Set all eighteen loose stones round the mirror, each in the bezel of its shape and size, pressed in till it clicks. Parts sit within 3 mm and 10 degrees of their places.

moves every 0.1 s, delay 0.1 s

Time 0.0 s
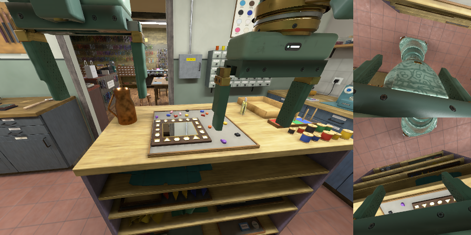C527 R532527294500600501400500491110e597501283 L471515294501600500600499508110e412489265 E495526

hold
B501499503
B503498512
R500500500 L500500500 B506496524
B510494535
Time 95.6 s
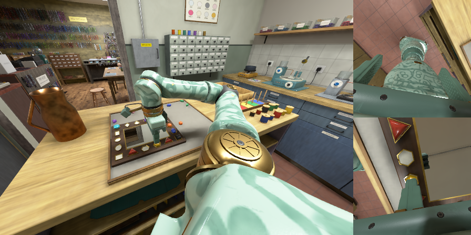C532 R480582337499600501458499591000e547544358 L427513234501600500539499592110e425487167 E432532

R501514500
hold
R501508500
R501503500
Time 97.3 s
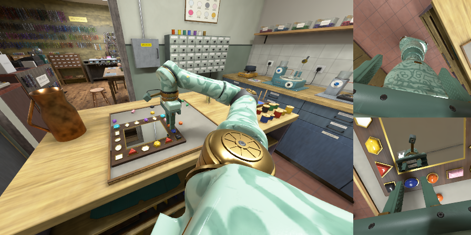C532 R494578360499600500459500591033e563545350 L427513233501600500539499592110e425486167 E432532

R523501538e510500494
R516505527
R509509516
R504511507
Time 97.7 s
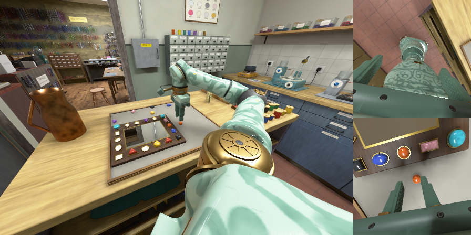C532 R504579376499600500460500592033e567545348 L427513234501600500539499592110e425487167 E432532

R502510503
R501506501
hold
hold
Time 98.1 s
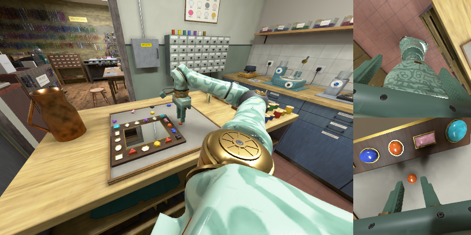C532 R505583378499600500460499592033e568545347 L427513234501600500539499592110e425487167 E432532

R500506499
R500513499
R500513499
R500509500
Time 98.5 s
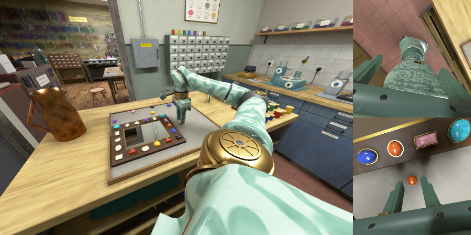C532 R505586378500600500460499591033e569546347 L427513234501600500539499592110e425487167 E432532

R500505500
hold
hold
hold
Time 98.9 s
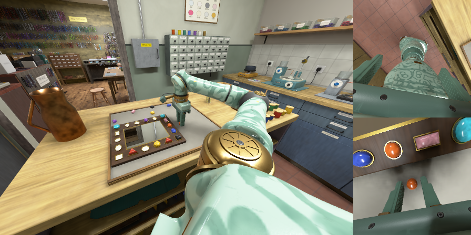C532 R505588378500600500460499592033e569546347 L427513234501600500539499592110e425487167 E432532

R501499500500501500467
hold
hold
hold
R500498499
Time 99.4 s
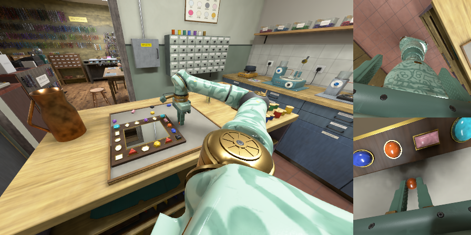C532 R505588378500600500460499592018e569546347 L427513234501600500539499592110e425487167 E432532

R499496499
R496488498
R492476496
R483473491
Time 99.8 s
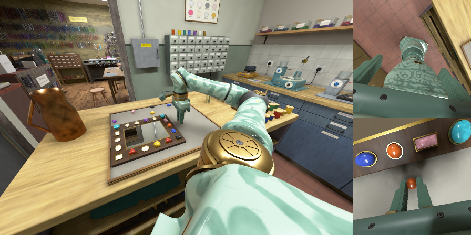C532 R504585378499600500461499592018e568546347 L427513234501600500539499592110e425487167 E432532

R472482485500499500500
R460492479
R452497475
R447499473
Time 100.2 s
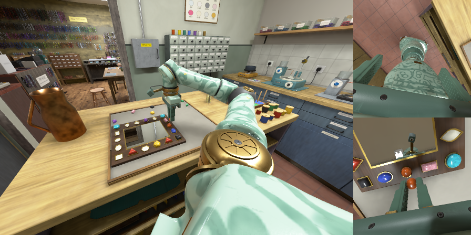C532 R491578371500600501460499592018e560544352 L427513234501600500539499592110e425487167 E432532

R446500472500499501500
R446500471
R446500471
R446500472499499501500e447496508
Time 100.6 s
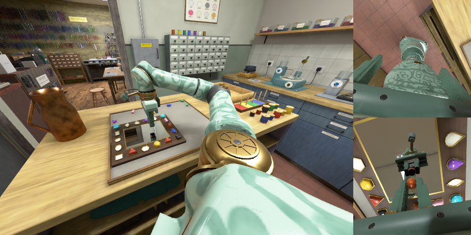C532 R468578359500600501459499591018e540543360 L427513234501600500539499592110e425487167 E432532

R446500472
R450499474
R456500477
R466500483
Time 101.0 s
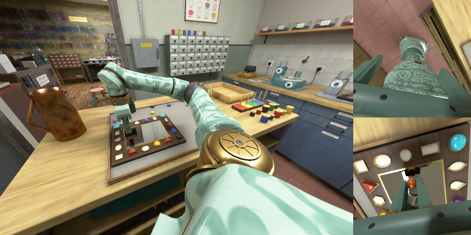C532 R447578348500600500458500591018e518542361 L427513234501600500539499592110e425486167 E432532

R478500489
R489502494500499500500
R496506497
R499507499
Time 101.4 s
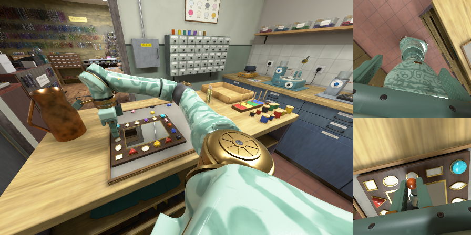C532 R438578344500600500457500590018e507542360 L427513234501600500539499592110e425486167 E432532

hold
hold
hold
R500505500
R500510500
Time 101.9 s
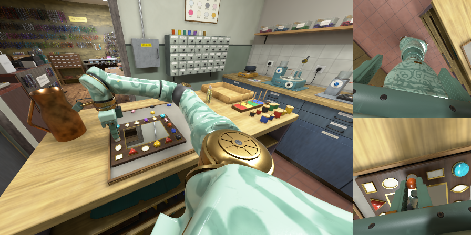C532 R438580344499600500457500590018e506543360 L427513234501600500539499592110e425486167 E432532

R501510500
R501505500
R500502500
hold
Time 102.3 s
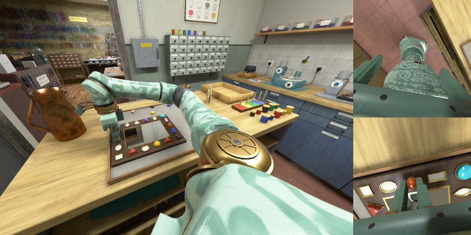C532 R438584344499600500457500590018e507544360 L427513234501600500539499592110e425486167 E432532

hold
hold
R501499500501500501512
hold
R501500500500500500500
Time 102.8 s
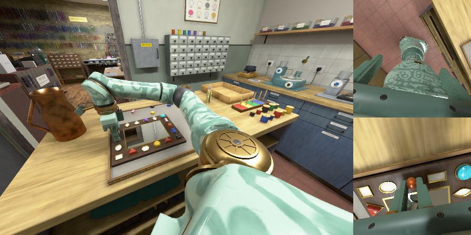C532 R438584344499600501457499590029e507544360 L427513234501600500539499592110e425486167 E432532

R500500499
R500499499
R500497500
R500495500
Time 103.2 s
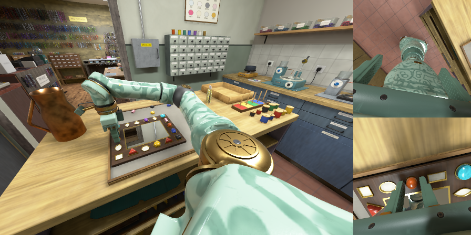C532 R438584344499600500457499590030e507544360 L427513234501600500539499592110e425486167 E432532

R501491500
R501491499
hold
R500498500
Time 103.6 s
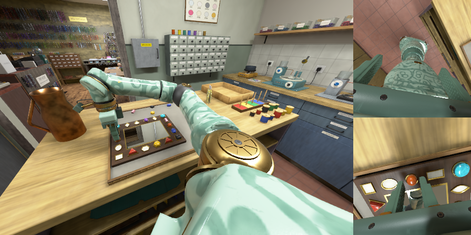C532 R438581344499600500457499590030e507543360 L427513234501600500539499592110e425486167 E432532

hold
hold
R501500499500500500471
hold
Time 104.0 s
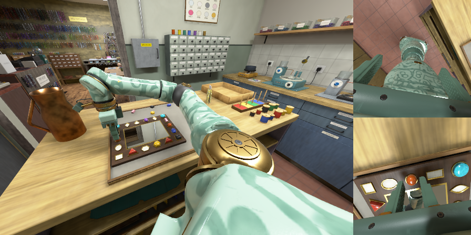C532 R438580344499600500457499590027e506543360 L427513234501600500539499592110e425486167 E432532

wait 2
R500500500
R500502500
R500506500
R500512500
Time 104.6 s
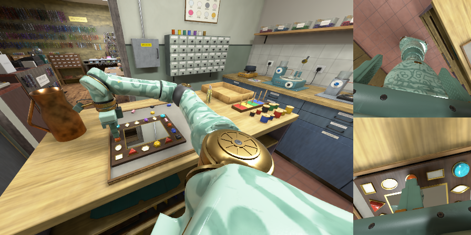C532 R438581344499600500457499590000e506543360 L427513234501600500539499592110e425486167 E432532

R501513500
R501514500
R501511500
R501505500
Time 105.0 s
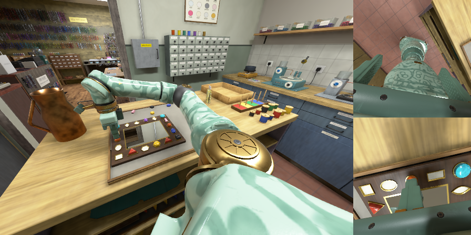C532 R437582344498600501457498590000e506544361 L426513234501600501539499592110e425487168 E432532

R500502500
hold
hold
hold
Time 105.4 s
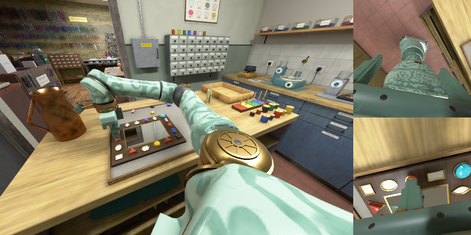C532 R438582344499600500457499590000e506543360 L427513234501600500539499592110e425486167 E432532

hold
R498495505500497500533
R494489511500493500500
R488488521500486500500
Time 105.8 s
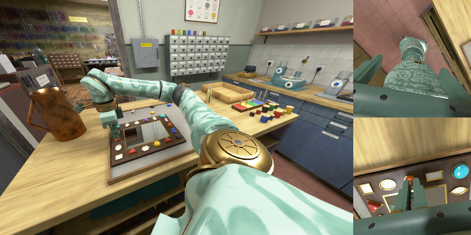C532 R437581345499600500455499589023e506543360 L427513234501600500539499592110e425486167 E432532

R484492530500480500500
R479496539500473500500
R475499545501469501500
R473500548501467501500
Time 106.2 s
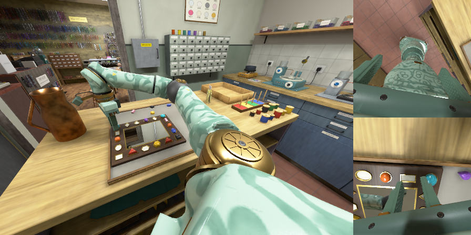C532 R430578359499600499429500570033e501539358 L427513234501600500539499592110e425486167 E432532

R473500548501467501500
R476499543501471500500
R480499536501475500500
R487502525501483501500
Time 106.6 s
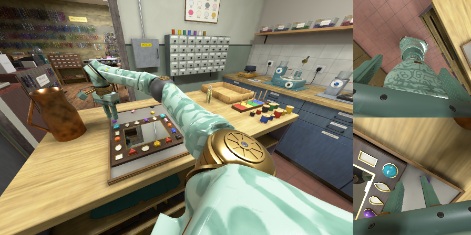C532 R419578378500600499406500533033e488535352 L427513234501600500539499592110e425486167 E432532

R492506514501490501500
R497509507501495500500
R498510503501497500500
R499506501
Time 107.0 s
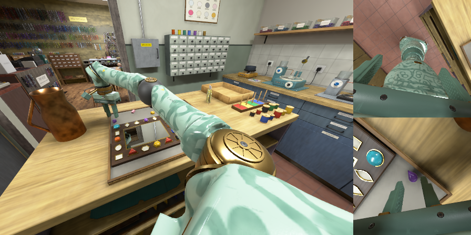C532 R416581383500600499402500520033e478535347 L427513234501600500539499592110e425486167 E432532

hold
hold
hold
R500506500500498500500
R500513500500496500500
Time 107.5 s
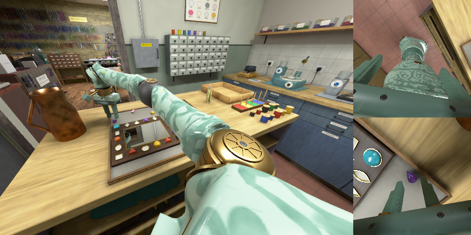C532 R416582383499600500402499519033e479536347 L427513234501600500539499592110e425486167 E432532

R500514500
R500509500
R501504500500499500500
hold
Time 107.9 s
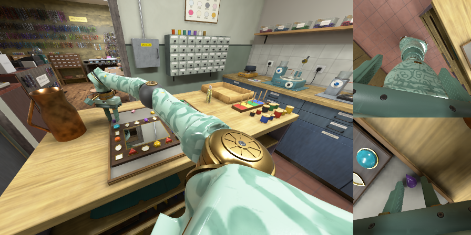C532 R416587383499600500401499516033e479538348 L427513234501600500539499592110e425486167 E432532

hold
hold
R500499500500500500467
hold
hold
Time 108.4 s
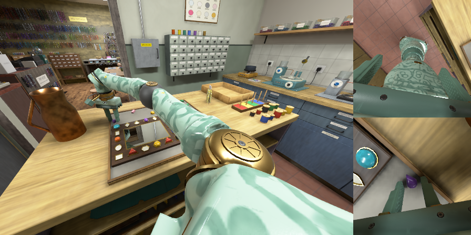C532 R416587384499600500401499515021e479538348 L427513234501600500539499592110e425486167 E432532

hold
R501498499500501500500
R501496499500502500500
R502488500500503500500
R503476499500505500500
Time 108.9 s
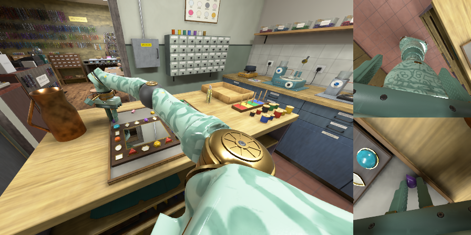C532 R416586383499600500401499516019e479538348 L427513234501600500539499592110e425486167 E432532

R505473498500511500500
R508483497500520500500
R512495497500529500500
R515499497500536500500
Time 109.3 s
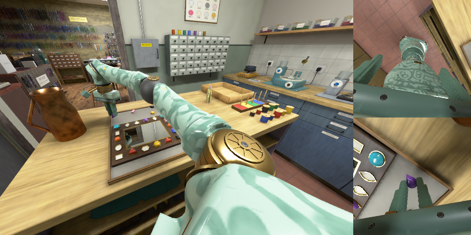C532 R418578383499600500405499532019e481534349 L427513234501600500539499592110e425486168 E432532

R516499496500539501500e525508514
R517499495500540501500
R517500496500540500500
R516499496500540500500
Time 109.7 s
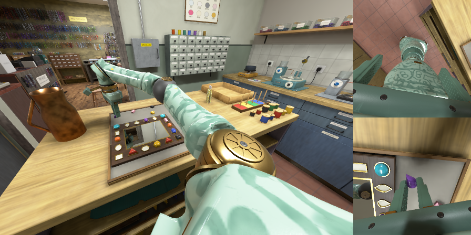C532 R424578381498600501436498577019e491536354 L427513234501600500539499592110e425486167 E432532

R516500496500540500500
R517499495499540500500
R517499495499540500500
R516499496500540500500
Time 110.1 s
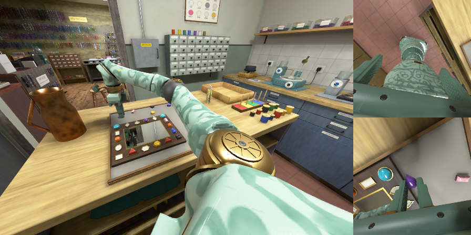C532 R431578380499600501488499599019e499538358 L427513234501600500539499592110e425486167 E432532

R516499496500540500500
R516499496499540500500
R517500495499540500500
R517499495500540500500
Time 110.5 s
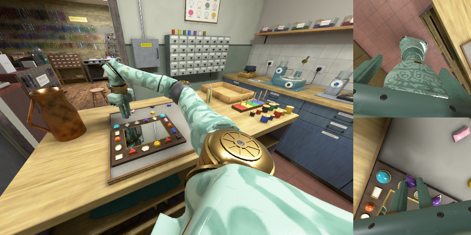C532 R438577378499600501545500589019e506541360 L427513234501600500539499592110e425486167 E432532

R516499496500540500500
R516499496499540500500
R515500496499537500500
R514499496499533500500
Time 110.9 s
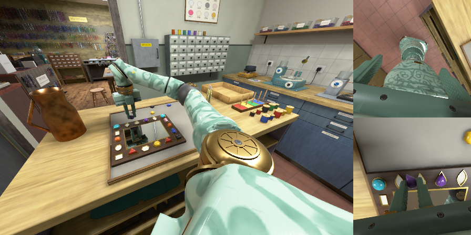C532 R445577376499600501587501550019e513543361 L427513234501600500539499592110e425486167 E432532

R510499497499525500500
R505499498500514500500
R503503499500506499500
R502506499500505500500
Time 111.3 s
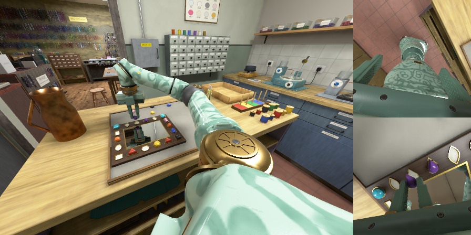C532 R449577375499600500599501516019e517544361 L427513234501600500539499592110e425486167 E432532

R502507499500504500500
hold
hold
hold
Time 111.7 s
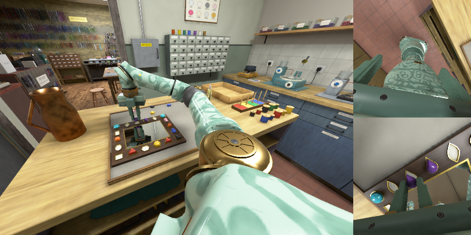C532 R449580375499600500599501511019e517546361 L427513234501600500539499592110e425486167 E432532

R500505500
R500509500
R500509500
R500506499
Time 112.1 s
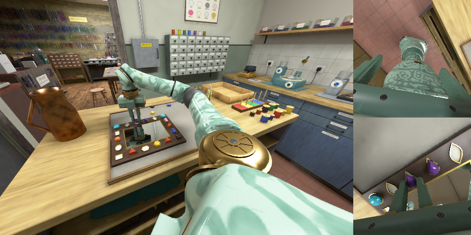C532 R449582375499600500599501511019e518546361 L427513234501600500539499592110e425486167 E432532

hold
hold
hold
R501500500500500500511
hold
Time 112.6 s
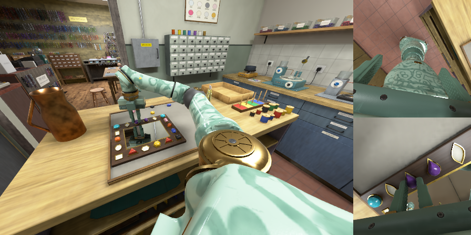C532 R449583375499600501599501511019e518547361 L427513234501600500539499592110e425486167 E432532

hold
hold
R500499500
R500497500
R500495500
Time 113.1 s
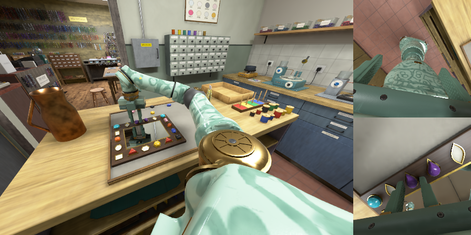C532 R449583375499600501599501511030e518547361 L427513234501600500539499592110e425486167 E432532

R500493499
R500493499
hold
hold
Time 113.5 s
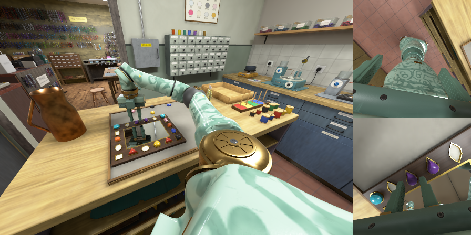C532 R449581375499600501599501511030e518546361 L427513234501600500539499592110e425486167 E432532

hold
R501499500500500500471
hold
hold
R500500500
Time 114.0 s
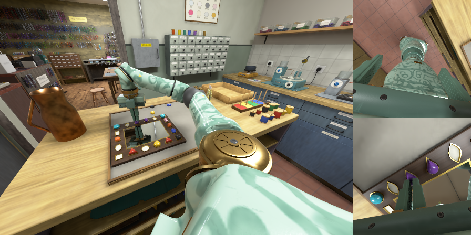C532 R449580375499600501599501511000e518546361 L427513234501600500539499592110e425486167 E432532

R500501501
R499502502
R499506502
R500512501
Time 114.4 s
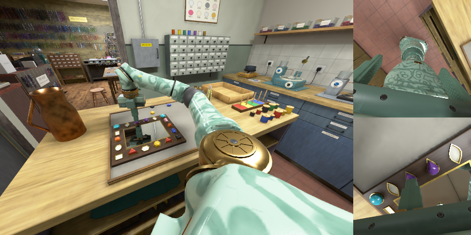C532 R449581376499600500599501511000e517546361 L427513234501600500539499592110e425486167 E432532

R501514500
R501514501
R500511501
R500505501
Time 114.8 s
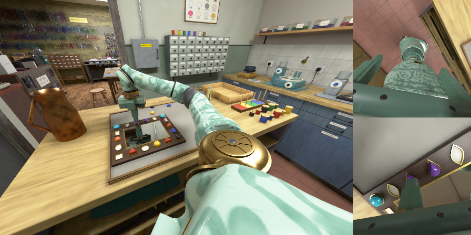C532 R449582377498600501599502511000e517547362 L426513234501600501539499592110e425487168 E432532

R500502501
hold
hold
R503495506500499500537
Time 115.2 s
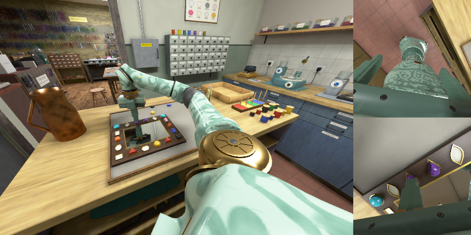C532 R449582376499600500599501511000e517547362 L427513234501600500539499592110e425486167 E432532

R506489512
R511488522500497500500
R515492530500496501500
R520496540500495501500
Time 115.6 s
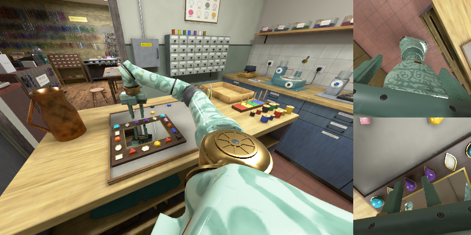C532 R451579381499600500599501513037e518545361 L427512234501600500539499592110e425486167 E432532

R522498545501494500500
R521499543501494500500
R518500536501495500500
R513504525
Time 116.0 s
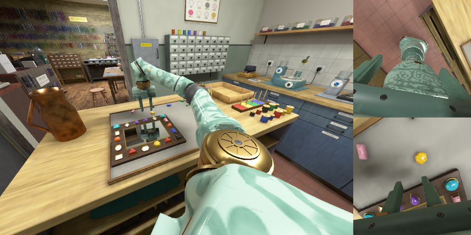C532 R460578398499600500598501521037e519543361 L427512233501600500539499592110e425486167 E432532

R507508515501498500500
R503510507
R501510503
R501506501
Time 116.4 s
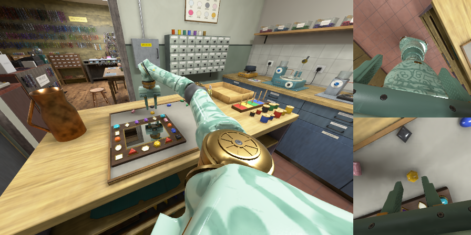C532 R463581406499600500597501524037e519543361 L427512233501600500539499592110e425486167 E432532

R501501500500500500500
hold
R500500499
R500501499
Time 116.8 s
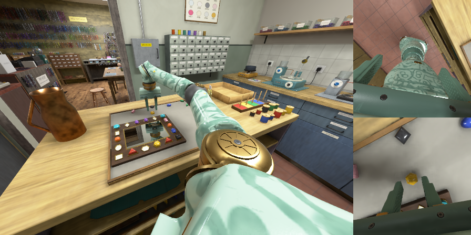C532 R464582406499600500597501524037e519544361 L427512234501600500539499592110e425486167 E432532

R500506499
R500512499
R500513500
R500509500
